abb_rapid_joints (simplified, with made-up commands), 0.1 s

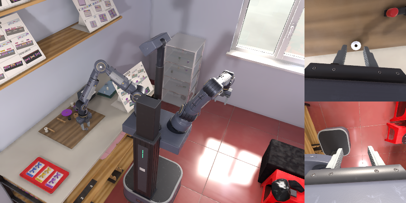R joints -16 -11 -29 112 -26 75 -6, 295 -365 306, 0 0 -100, -1 -100 0, 62. L joints 115 34 -24 101 45 41 -90, -216 512 50, 1 1 -100, 97 -23 0, 41. Torso joints 536. Base. Camera -1192 -511 1441, 69 33 -64, 46 -89 4
T_ROB_R: MoveAbsJ [-16.2,-11.5,-29.1,112.3,-26.0,74.6,-6.0], v10, fine, tool0;
T_ROB_R: g_MoveTo 62.1;
T_ROB_L: MoveAbsJ [114.6,34.4,-24.4,100.5,44.7,41.0,-89.8], v10, fine, tool0;
T_ROB_L: g_MoveTo 41.4;
Set_torso [535.7];
Set_base [0.0,0.0,0.0];

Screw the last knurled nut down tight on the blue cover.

T_ROB_L: MoveAbsJ [114.8,35.3,-23.8,100.3,45.3,40.4,-90.2], v40, fine, tool0;
